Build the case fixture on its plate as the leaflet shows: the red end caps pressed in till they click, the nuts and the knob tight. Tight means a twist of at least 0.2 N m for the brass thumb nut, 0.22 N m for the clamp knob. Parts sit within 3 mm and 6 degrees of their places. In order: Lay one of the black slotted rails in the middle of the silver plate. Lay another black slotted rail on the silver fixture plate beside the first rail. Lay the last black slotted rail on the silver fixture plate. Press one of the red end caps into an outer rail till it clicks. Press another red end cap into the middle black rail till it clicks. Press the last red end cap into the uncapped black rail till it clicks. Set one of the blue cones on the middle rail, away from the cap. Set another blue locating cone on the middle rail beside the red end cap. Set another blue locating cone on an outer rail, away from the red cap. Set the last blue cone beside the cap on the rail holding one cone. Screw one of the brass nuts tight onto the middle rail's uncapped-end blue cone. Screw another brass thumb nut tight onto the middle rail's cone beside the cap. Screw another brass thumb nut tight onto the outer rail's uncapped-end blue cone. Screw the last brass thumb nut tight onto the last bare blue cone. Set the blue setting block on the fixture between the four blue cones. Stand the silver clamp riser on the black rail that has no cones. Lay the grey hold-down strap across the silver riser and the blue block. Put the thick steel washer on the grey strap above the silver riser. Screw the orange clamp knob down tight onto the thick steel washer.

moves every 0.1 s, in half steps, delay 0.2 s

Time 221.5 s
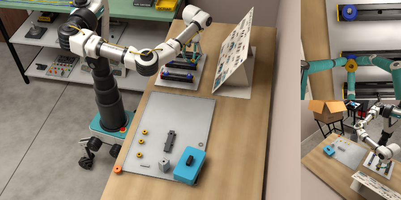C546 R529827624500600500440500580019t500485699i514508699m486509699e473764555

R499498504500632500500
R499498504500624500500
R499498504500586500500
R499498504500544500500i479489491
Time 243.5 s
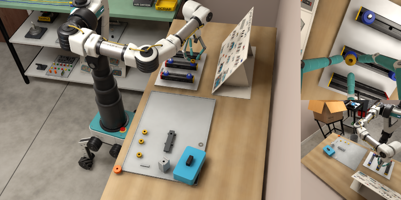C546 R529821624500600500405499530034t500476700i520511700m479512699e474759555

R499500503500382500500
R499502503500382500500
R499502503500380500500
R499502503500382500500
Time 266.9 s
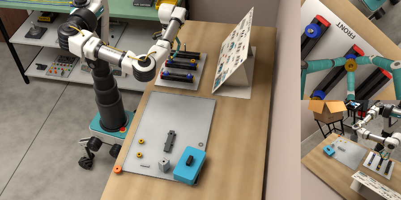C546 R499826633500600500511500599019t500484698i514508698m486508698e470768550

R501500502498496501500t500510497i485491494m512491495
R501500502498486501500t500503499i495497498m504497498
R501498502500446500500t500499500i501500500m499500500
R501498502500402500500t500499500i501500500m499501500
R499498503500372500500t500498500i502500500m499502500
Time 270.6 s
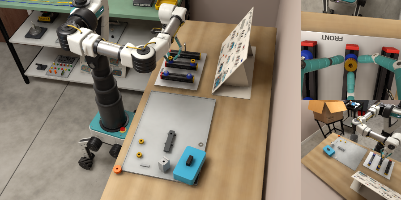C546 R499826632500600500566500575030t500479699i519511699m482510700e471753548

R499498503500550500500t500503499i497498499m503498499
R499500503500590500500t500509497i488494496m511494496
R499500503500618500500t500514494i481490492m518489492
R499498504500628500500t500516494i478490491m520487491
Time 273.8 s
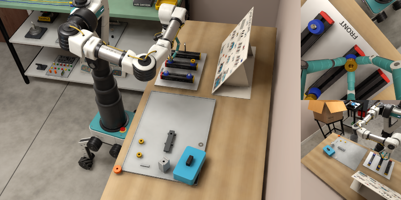C546 R499827632500600500505500600019t500484698i514508699m487508699e470767550

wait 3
R499494503
hold
hold
R499494504500498500500t500507498i489495496m510493496
R498494505500488500500t500500499i500500501m500500501
R497494503500448500500t500499500i501500500m499500500
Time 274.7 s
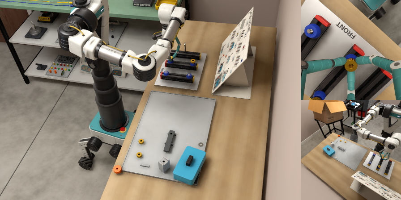C546 R499827632500600500511500599019t500484698i514508699m487508699e470767550

R497494503500404500500t500499500i501501500m499501500
R499496503498372501500t500499500i502501499m499501499
R499498503498360501500t500498500m499502500
R499500503498358501500i502501500m499501500
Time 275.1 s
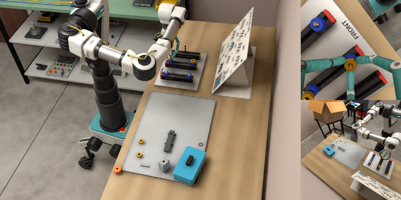C546 R499826633500600500484500599023t500481699i516509699m485509700e470765549

R499500503500358500500t500499500m499501500
R499500503500358500500i501501500m497501499
R499498503500358500500t500499501i501501501m497501500
R499498503498358501500i501501500
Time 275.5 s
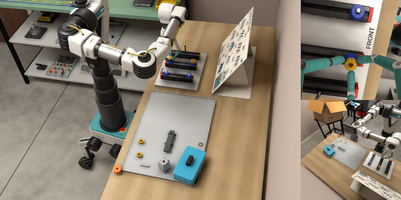C546 R499826633500600500415500553027t500480699i517510699m484510700e471762549

R499498503498358501500
R499498503500356500500t500499500
R499498503500356500500i501500500
R499498503500358500500
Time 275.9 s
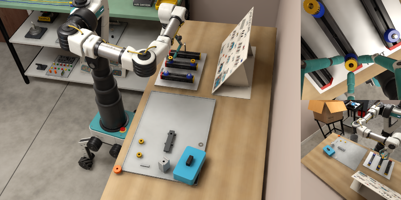C546 R499826633500600499405500469030t500479700i518511699m481511699e471760549

R499498503500358500500
R499498503500358500500
R499498503498358501500
R499498503498358501500
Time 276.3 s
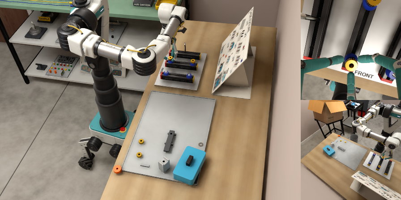C546 R499826633500600500462500407031t500478700i519511699m481511699e471757549

R501498502500358500500
R501498502501356502500
R499500503501356502500
R499500503500358500500
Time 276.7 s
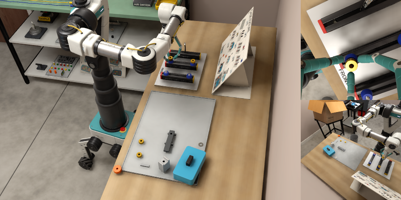C546 R499826633500600499546499411031t500478700i519511699m481511699e471756549

R499500503500358500500
R499498503500358500500
R499498503498358501500
R499498503498358501500
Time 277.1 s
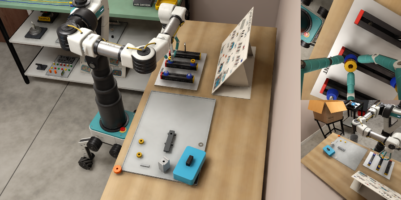C546 R499826633500600500598500478031t500478700i519511699m481511699e471755548

R499498503500366500500
R499498503500406500500
R499498503500452500500
hold
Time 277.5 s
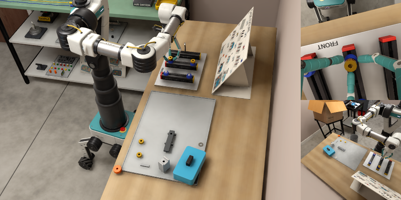C546 R499826633500600500580500559031t500478700i519511699m481511699e471753549

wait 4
R501500502
hold
hold
R499500503
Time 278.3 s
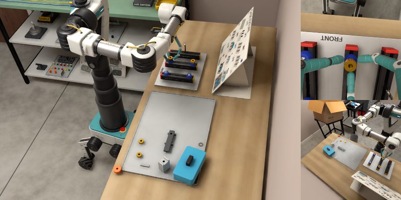C546 R499826633500600500566500575031t500478700i519511699m481511699e471753549

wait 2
R499498503500502500500t500505500i496498500m504497500
R499498503500504500500i492496500
R499498503500508500500t500505500i496498500m504498500
R499498503500516500500t500501500i496498500m505498500
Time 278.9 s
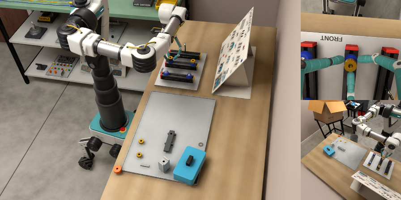C546 R499826633500600500567500575027t500480700i517510699m483510700e471753549

R499498503500550500500t500501500i499499500m501499500
R499500503500590500500t500507498i491495497m508495497
R499500503499618498500t500513496i484492494m514491494
R499500503499628498500m514490494
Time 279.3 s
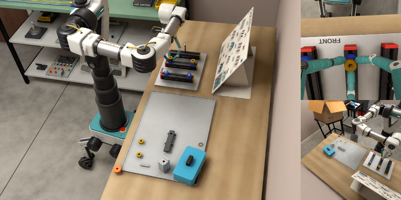C546 R499826633500600500579500561022t500482700i515508700m485509700e471753548

R499498503500630500500
R499498503500632500500t500513495i482492493m515489493
R499498503500632500500t500511496i485493494m513490494
R499498503500632500500i483492494m514489494
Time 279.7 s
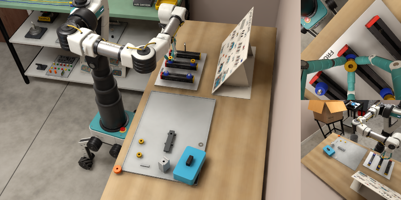C546 R499827633500600500599500488019t500484699i514507699m486509699e471754549

R499498503500632500500t500513496i482491493m516488493
R499498503500632500500t500510497i485493495m513489495
R497498503500632500500t500511497i484492494m514489494
R497498503499630498500t500510497i485493495e497516499
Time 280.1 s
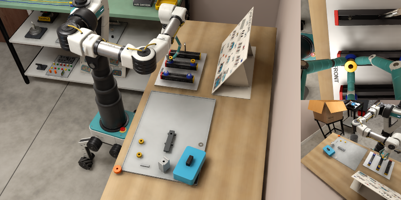C546 R499827633500600500560500420019t500484699i513508699m486509699e471756549

R497498503499630498500t500511497i484492494
R497498503500630500500t500513496i482491493m517488493
R497498503500632500500t500514495i480489492m519487492
R499498503500632500500t500515495i478489491m519486491
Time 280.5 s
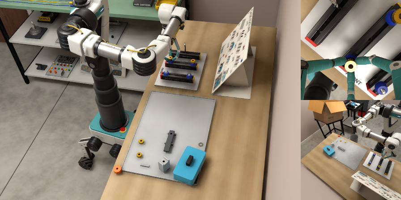C546 R499827633500600500485500401019t500484699i513508699m486509699e471758549

R498498505500632500500
R498498505500632500500
R499498504500632500500
R499498504499632498500
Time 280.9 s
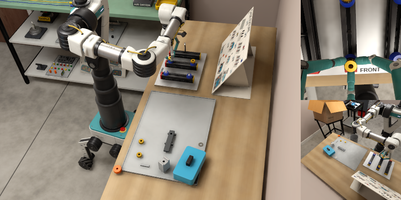C546 R499827632500600500419500442019t500484699i513508699m486508699e471760549

R499498504499632498500
R499498504500630500500
R499498504500630500500
R499498504500632500500
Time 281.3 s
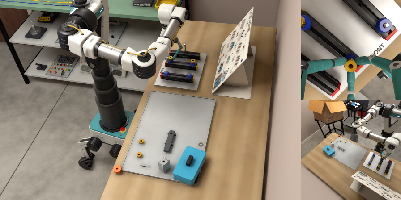C546 R499827632500600500402500519019t500484699i513508699m486508699e471762549

R499498504500632500500
R499498504500632500500
R499498504499632498500
R499498504499624498500
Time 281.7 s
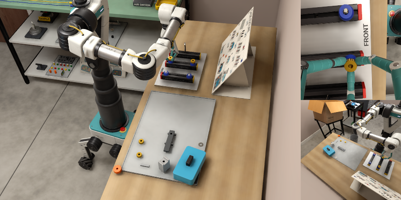C546 R499827632500600500445500583019t500484699i513508699m486508699e470765549

R499498504500586500500
R499498503500544500500
R501498502
Rt500513496i482491493m516489493
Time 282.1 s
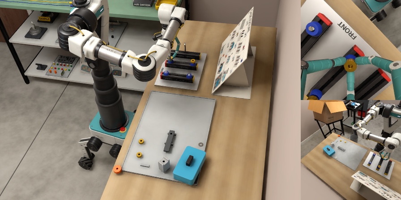C546 R499827633500600500507500600019t500484699i513508699m486508699e470767550

Rt500510497i485493494m513491495
Rt500508498i489495496m510493496
R499498503500498500500t500503499i496498499m504498499
R499498503500488500500t500499500i501500500m499500500
R501498502500448500500m499500500
R501498502500402500500t500499500i501501500m499501500
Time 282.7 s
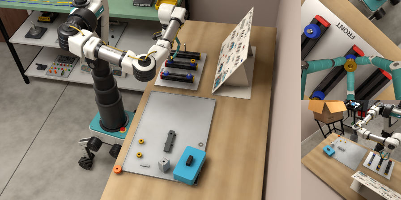C546 R499827633500600500510500600020t500483699i513508699m485508699e470767550

R499498503500372500500t500498500i502501500m499501500
R499500503500360500500t500497500i502501500m498502500
R499500503498358501500
R499498503500358500500i502501500m498501500
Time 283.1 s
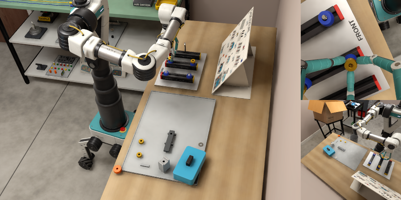C546 R499827633500600500463500593024t500481699i516510700m484509699e470765550

R499498503500358500500i502501500m499501500
R499498503500358500500m499501500
R499498503500358500500t500499500
R499498503500358500500i501500500
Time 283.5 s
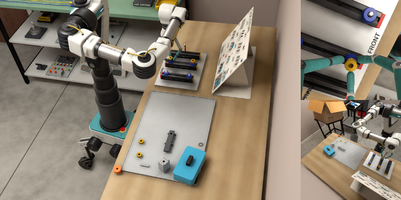C546 R499827633500600500405500532029t500479699i518511700m482510699e471762549

R499500503500358500500
R499498503500358500500
R499498503500358500500
R499498503500358500500
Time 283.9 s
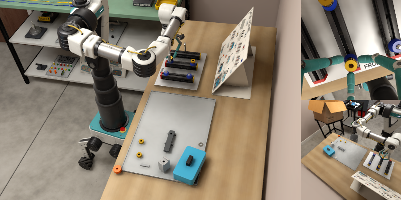C546 R499827633500600500414500449031t500478699i519511700m481511699e471760549

R499498503500358500500
R499498503500358500500
R499498503500358500500
R499498503500358500500
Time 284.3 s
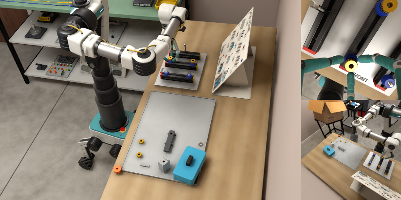C546 R499827633500600500483500401031t500478699i519511700m481511699e471757549

R501498502500358500500
R501498502500358500500
R499500503500358500500
R499500503498358501500
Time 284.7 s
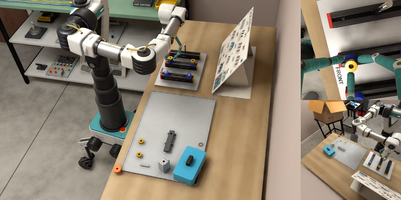C546 R499827633500600500564500424031t500478699i519511700m481511699e471756549

R499498503498358501500
R499498503500358500500
R499498503500358500500
R499498503500364500500
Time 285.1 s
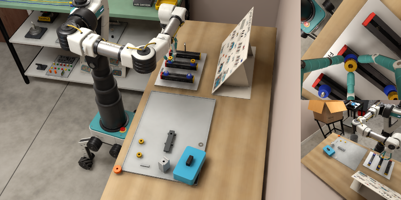C546 R499827633500600499600500500031t500478699i519511700m481511699e471754549

R499498503498404501500
hold
hold
R499498503500498500500
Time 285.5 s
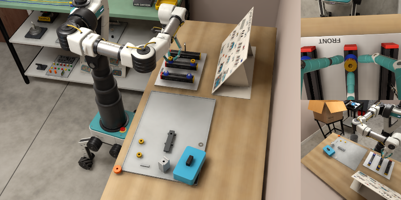C546 R499827633500600500571500571031t500478699i519511700m481511699e471753548

hold
Rt500502500i497499500m502499500
R499500503500504500500t500508500i495497500m504498500
R499500503500506500500t500505500
R499498503500508500500t500505500i496497500m504498500
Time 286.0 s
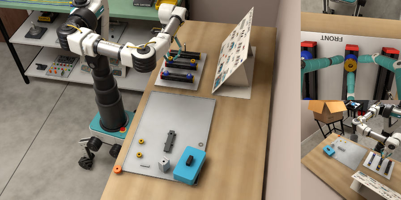C546 R499827633500600500566500575031t500478699i519511700m481511699e471753549

R499498503500514500500t500499500i496497500m504497500
R501498502500550500500t500504499i495497499m504497499
R501500502500590500500t500511496i488494495m511493495
R499500503500618500500t500517494i480490491m518489492
